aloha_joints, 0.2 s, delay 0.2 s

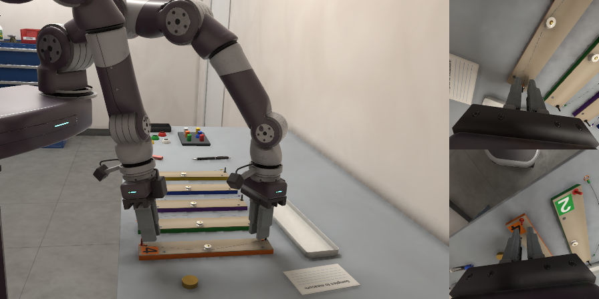R joints -45 42 31 93 123 -7 -94, 366 83 864, 20 5 -98, -27 96 0, 16. L joints 3 61 17 65 0 37 53, 554 216 861, 0 0 -100, -83 55 0, 16. Torso joints 780. Camera 793 -583 1286, -37 88 -29, 91 40 7
[0.055, 1.058, 0.302, 1.131, 0.003, 0.646, 0.929, 0.17, -0.784, 0.725, 0.539, 1.630, 2.142, -0.123, -1.641, 0.17, 0.780]

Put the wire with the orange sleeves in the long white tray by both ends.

[0.054, 1.106, 0.305, 1.101, 0.004, 0.622, 0.929, 0.17, -0.777, 0.725, 0.640, 1.540, 2.077, -0.107, -1.588, 0.17, 0.780]
